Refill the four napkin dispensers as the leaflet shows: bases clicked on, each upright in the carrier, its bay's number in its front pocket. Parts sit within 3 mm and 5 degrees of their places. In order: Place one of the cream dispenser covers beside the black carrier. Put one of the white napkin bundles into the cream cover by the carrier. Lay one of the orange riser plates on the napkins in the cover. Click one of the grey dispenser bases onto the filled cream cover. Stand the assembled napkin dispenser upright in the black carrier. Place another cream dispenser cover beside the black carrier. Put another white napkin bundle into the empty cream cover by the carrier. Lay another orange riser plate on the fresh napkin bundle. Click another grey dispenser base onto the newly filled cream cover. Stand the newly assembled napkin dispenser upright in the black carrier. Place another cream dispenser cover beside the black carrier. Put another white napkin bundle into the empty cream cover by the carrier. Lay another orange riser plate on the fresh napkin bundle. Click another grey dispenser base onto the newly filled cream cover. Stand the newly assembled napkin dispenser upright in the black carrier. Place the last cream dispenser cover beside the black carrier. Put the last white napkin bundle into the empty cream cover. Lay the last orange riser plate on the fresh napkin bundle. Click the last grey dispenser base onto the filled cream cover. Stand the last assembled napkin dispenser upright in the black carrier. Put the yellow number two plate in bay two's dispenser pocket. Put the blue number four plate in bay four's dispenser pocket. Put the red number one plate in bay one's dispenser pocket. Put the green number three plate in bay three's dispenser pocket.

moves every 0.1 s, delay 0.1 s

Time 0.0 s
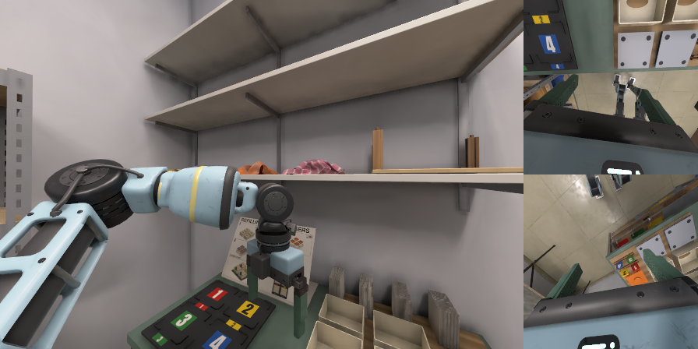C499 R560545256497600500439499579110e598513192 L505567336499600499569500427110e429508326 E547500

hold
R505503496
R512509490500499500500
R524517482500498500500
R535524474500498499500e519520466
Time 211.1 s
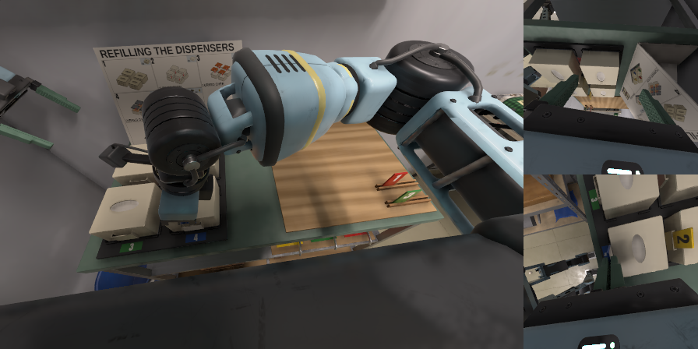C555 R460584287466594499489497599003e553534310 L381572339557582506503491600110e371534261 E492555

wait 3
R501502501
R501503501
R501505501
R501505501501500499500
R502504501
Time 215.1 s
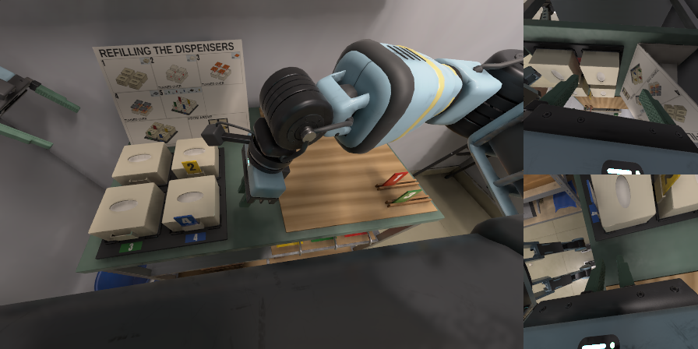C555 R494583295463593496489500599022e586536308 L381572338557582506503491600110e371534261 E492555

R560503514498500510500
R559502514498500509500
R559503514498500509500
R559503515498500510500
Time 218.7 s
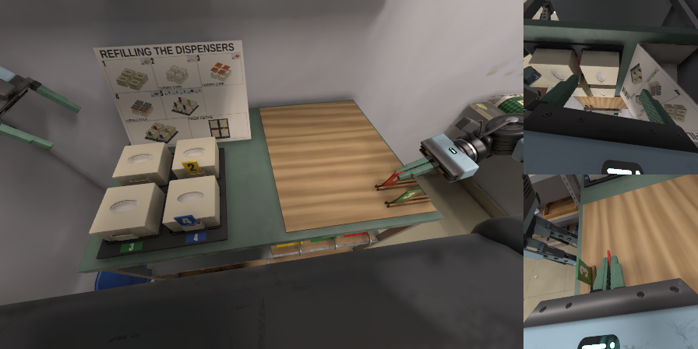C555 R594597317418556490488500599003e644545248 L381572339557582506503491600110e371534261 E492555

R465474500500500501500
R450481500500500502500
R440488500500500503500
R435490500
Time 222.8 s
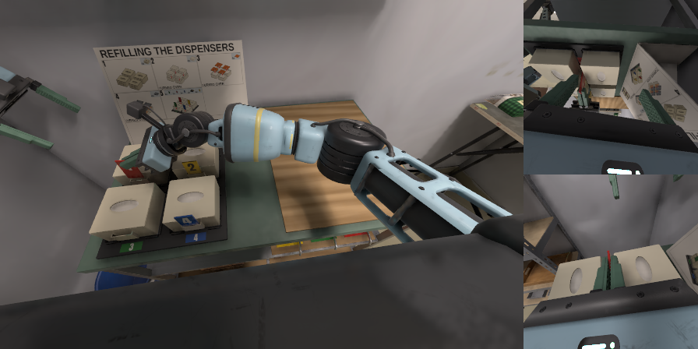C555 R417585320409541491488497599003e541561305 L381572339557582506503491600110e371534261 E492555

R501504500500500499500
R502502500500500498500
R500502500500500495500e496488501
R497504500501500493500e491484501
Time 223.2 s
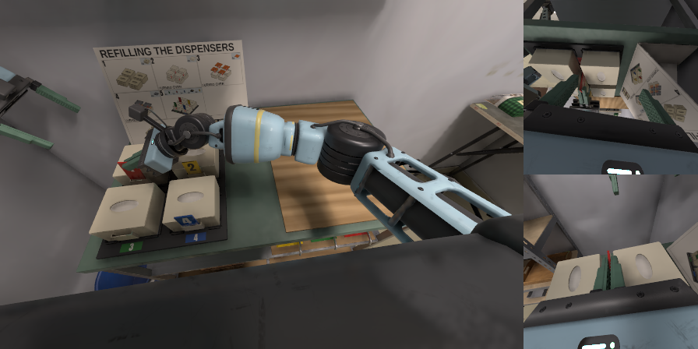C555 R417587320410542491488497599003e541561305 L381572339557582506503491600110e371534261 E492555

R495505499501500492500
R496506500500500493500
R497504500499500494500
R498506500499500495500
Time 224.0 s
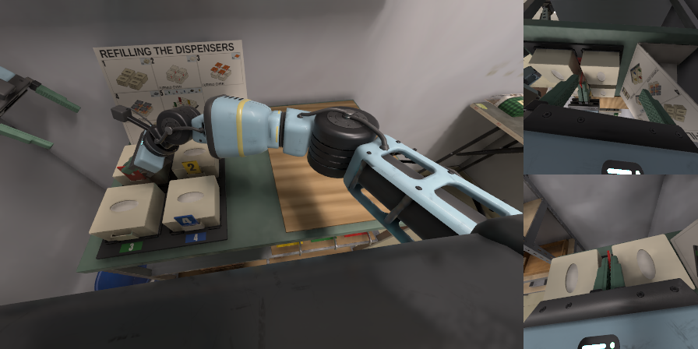C555 R415591320417556490488500599003e534554305 L381572338557582506503491600110e371533261 E492555

R500504500
hold
hold
R500500500500500500515
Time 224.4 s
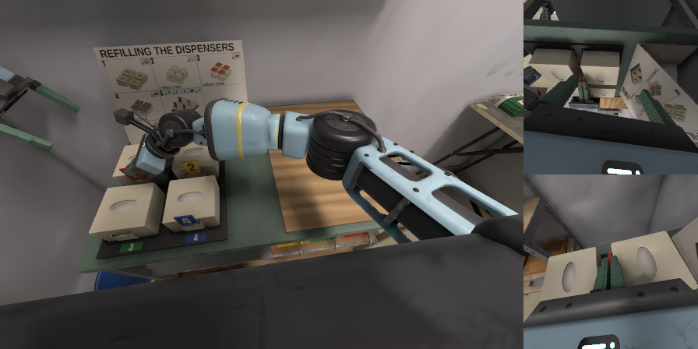C555 R415592320418556490488500599003e534555304 L381572338557582506503491600110e371534261 E492555

hold
hold
hold
hold
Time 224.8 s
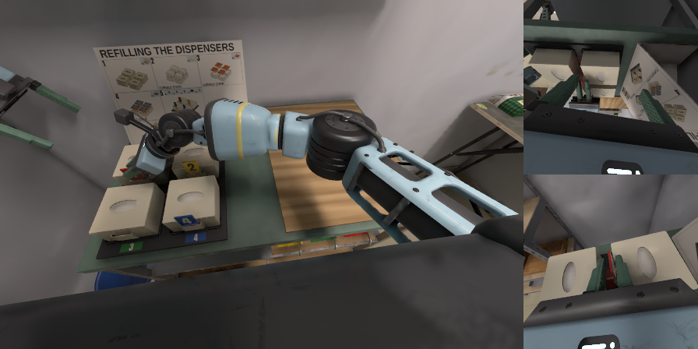C555 R415592320418556490488500599018e534555304 L381572338557582506503491600110e371534261 E492555

R501493500
R502482500500500500504
R511473500
R524470498
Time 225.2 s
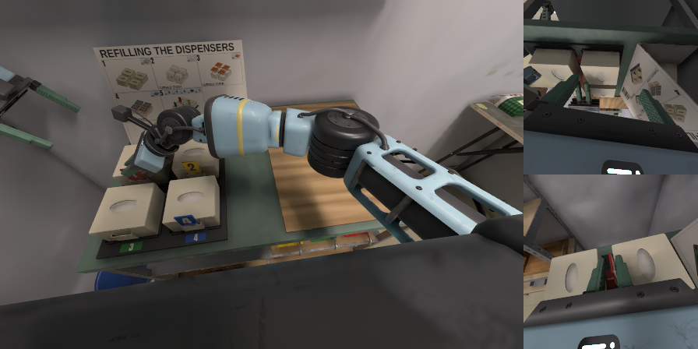C555 R415589320418556490488500599020e534553305 L381572338557582506503491600110e371533261 E492555

R541477498
R554490496
R563500496
R566503495e566493504
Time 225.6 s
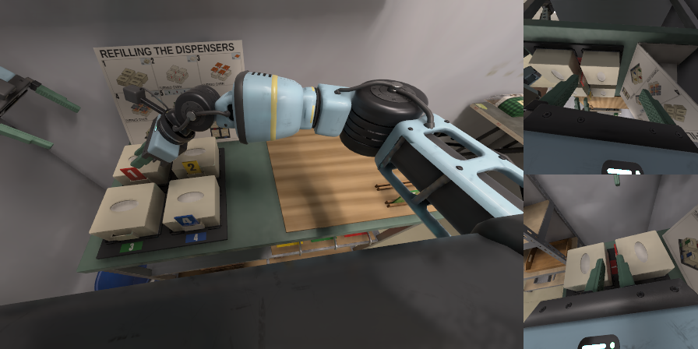C555 R431580319418556491489499599022e552545310 L381572338557582506503491600110e371534261 E492555

R567504494e567495498
R566504494e564500493
R567506494500500499500e565505487
R566505495e563506482
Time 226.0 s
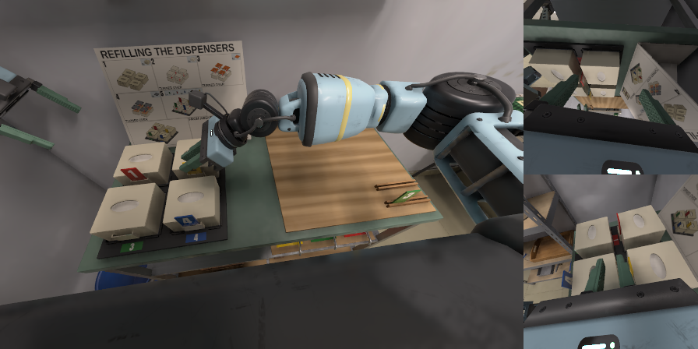C555 R459581316417556491489499599022e580544309 L381572339557582506503491600110e371534261 E492555

R566504495
R566505495
R566504495
R566504495
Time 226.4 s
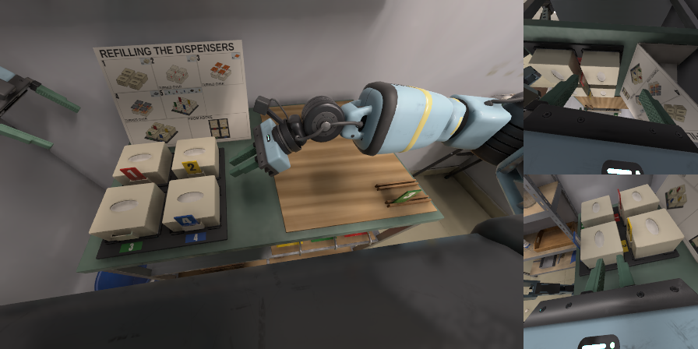C555 R487582313418556492489499599022e607546299 L381572338557582506503491600110e371533261 E492555

R566505494e551503455
R565505494e546499452
R566505495499500500500e541498449
R566505495
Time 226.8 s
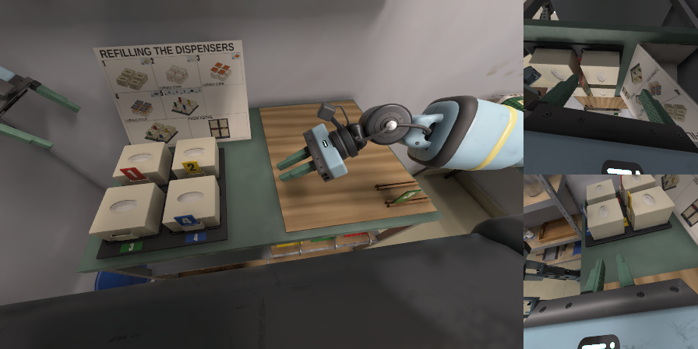C555 R515584310418556492489499599022e628548279 L381572339557582506503491600110e371534261 E492555

R566504495
R567504495
R567504495
R567504496
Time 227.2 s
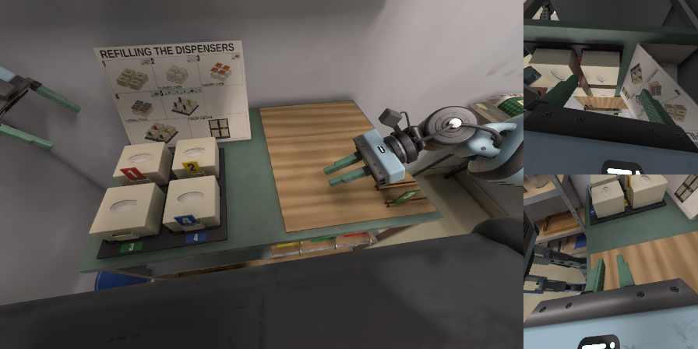C555 R543586307418556492489499599022e641546257 L381572339557582506503491600110e371534261 E492555

R567505496
R566504495500500499500
R564504495
R563504495e504495478
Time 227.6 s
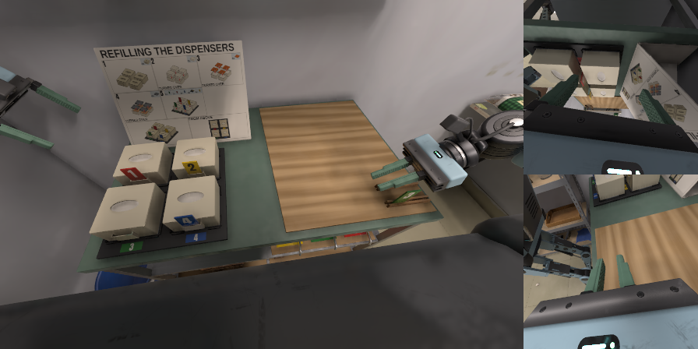C555 R572587305418557492490499599022e646540240 L381572339557582506503491600110e371534261 E492555

R552504496e502500486
R537502498
R520502499
R508501500
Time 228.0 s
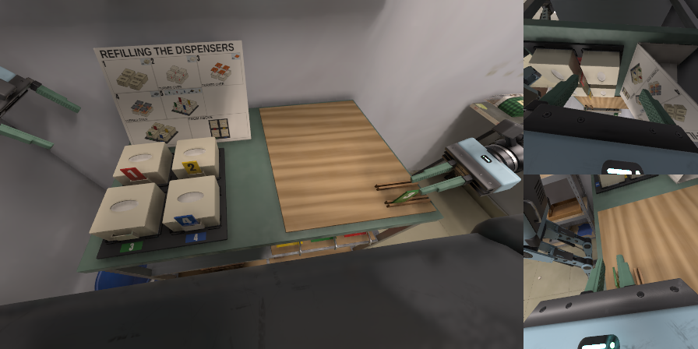C555 R593588302418557492490499599022e647539233 L381572339557582506503491600110e371534261 E492555

hold
R500500500
hold
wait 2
R500510501500500501500
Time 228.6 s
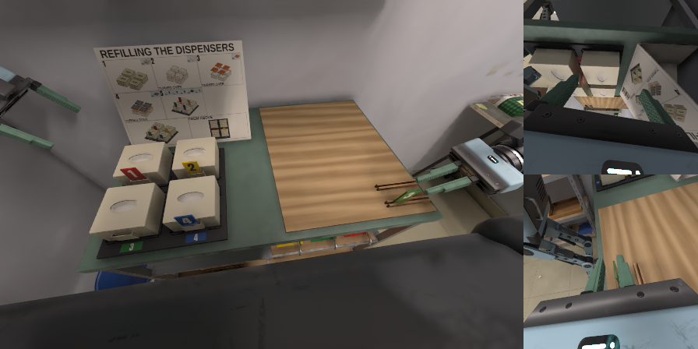C555 R596589302418557492489500599022e647539232 L381572339557582506503491600110e371534261 E492555

R500519502
R500521502
R501518501
R500513501
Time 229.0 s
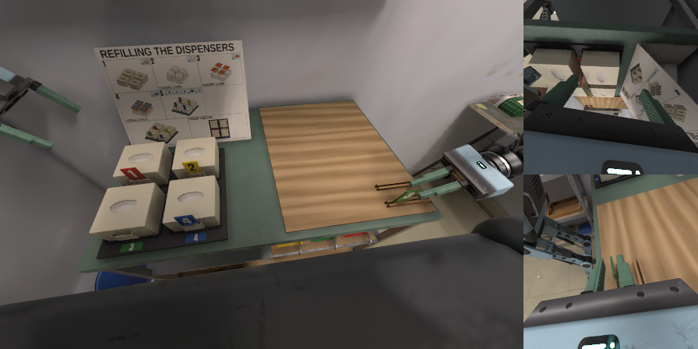C555 R596595303418556491489500599022e647540235 L381572339557582506503491600110e371534261 E492555

R500508500500500500478
R500504500
hold
hold
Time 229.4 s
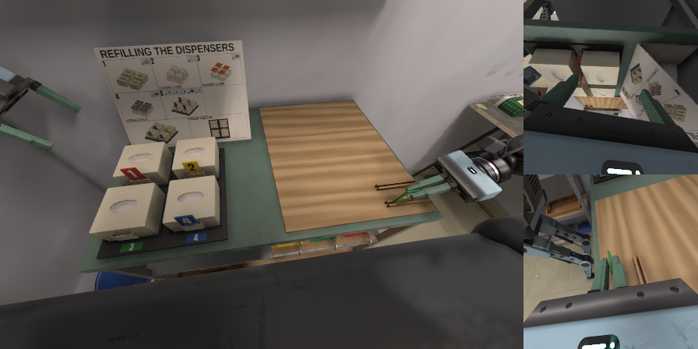C555 R596599303418556491489500599003e646540236 L381572339557582506503491600110e371534261 E492555

R500498500
R498489500
R494479499
R481474497
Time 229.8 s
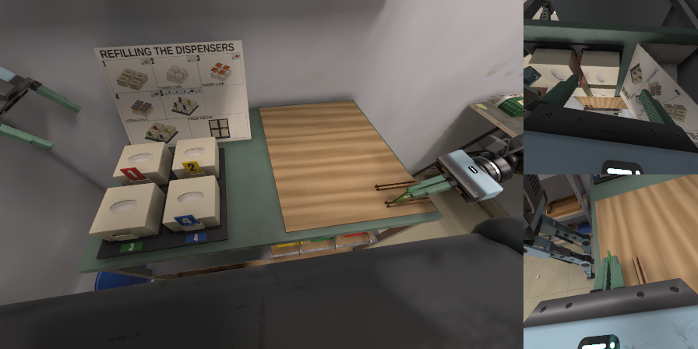C555 R595597303418556491489500599003e646540235 L381572339557582506503491600110e371534261 E492555

R466474495500500501500
R451481494500500502500
R441487492499500503500
R437490491
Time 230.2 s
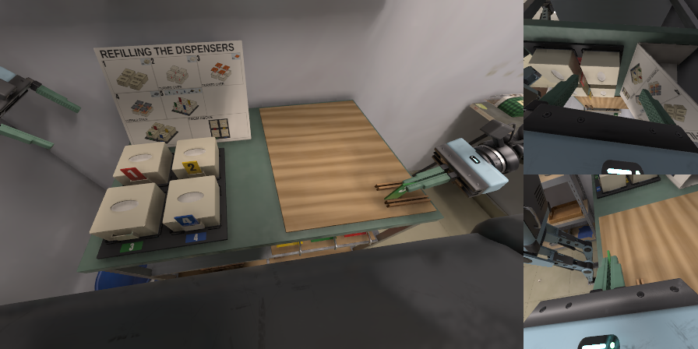C555 R582587301417556492489499599003e647539234 L381572339557582506503491600110e371534261 E492555

R436490491500500502500
R436491491501500502500
R436491491500500503500
R436491491500500503500
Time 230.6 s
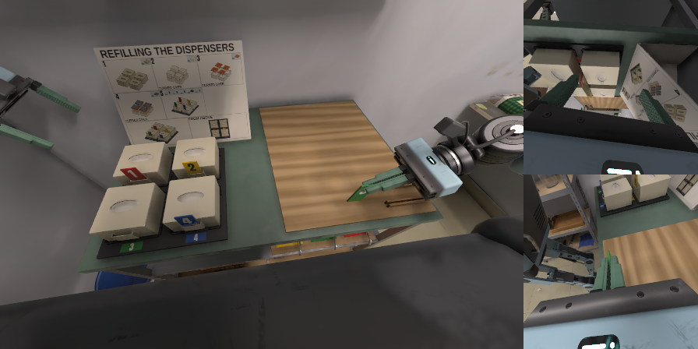C555 R554583298416553491489499599003e646541242 L381572339557582506503491600110e371534261 E492555

R435491491e486510545
R435491491500500502500
R435490492500500502500
R436491491500500503500
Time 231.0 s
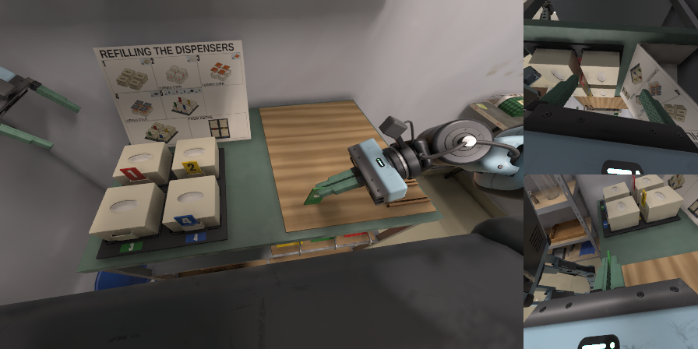C555 R527579295414551491489499599003e640546261 L381572339557582506503491600110e371534261 E492555

R435491491
R436490492500501502500e451493557
R434490491500500502500e444489555
R434491491500500502500
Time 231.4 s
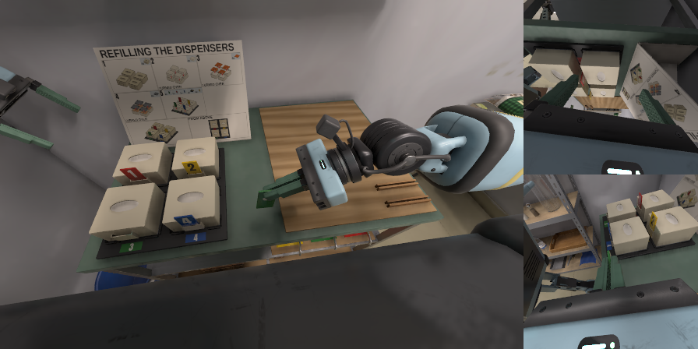C555 R499575292413548491489499599003e623546286 L381572338557582506503491600110e371533261 E492555

R435491492500500502500
R436491492501501503500
R436491492e432511526
R435491493500501502500e430509519
